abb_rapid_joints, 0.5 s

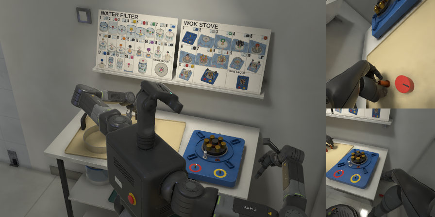R joints 81 52 -75 97 -76 61 -163, 478 -136 200, -35 36 -87, 83 55 -11, 96, tips 15 -12 123, 21 106 124, 4 106 125, -13 107 122, -28 104 102. L joints 89 94 -115 85 128 -32 -74, 374 579 33, 12 17 -98, -81 58 0, 13, tips 15 -27 124, 15 -67 125, 7 -44 74, -10 -40 66, -21 -39 60. Torso joints 297. Base. Camera -543 -887 1309, 48 68 -56, 82 -57 0
T_ROB_R: MoveAbsJ [80.9,51.8,-74.9,96.8,-76.3,60.9,-162.6], vmax, fine, tool0;
T_ROB_R: g_MoveTo 96.0;
T_ROB_R: Set_thumb [15.0,-12.0,123.1];
T_ROB_R: Set_index [21.1,105.6,124.2];
T_ROB_R: Set_middle [4.0,106.3,125.3];
T_ROB_R: Set_ring [-12.5,106.7,121.6];
T_ROB_R: Set_little [-28.1,104.4,102.2];
T_ROB_L: MoveAbsJ [89.4,94.5,-115.1,85.4,127.8,-32.5,-74.4], vmax, fine, tool0;
T_ROB_L: g_MoveTo 13.4;
T_ROB_L: Set_thumb [15.3,-26.8,124.4];
T_ROB_L: Set_index [15.0,-66.8,125.1];
T_ROB_L: Set_middle [6.6,-43.6,73.6];
T_ROB_L: Set_ring [-9.6,-40.1,65.8];
T_ROB_L: Set_little [-21.4,-38.8,59.6];
Set_torso [296.9];
Set_base [0.0,0.0,0.0];

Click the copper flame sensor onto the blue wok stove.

T_ROB_L: MoveAbsJ [89.2,94.4,-115.2,85.6,127.6,-32.1,-74.1], vmax, fine, tool0;
T_ROB_L: g_MoveTo 13.7;
T_ROB_L: Set_thumb [15.3,-26.9,124.4];
T_ROB_L: Set_index [14.8,-66.4,125.1];
T_ROB_L: Set_middle [6.5,-43.7,73.8];
T_ROB_L: Set_little [-21.2,-38.8,59.7];
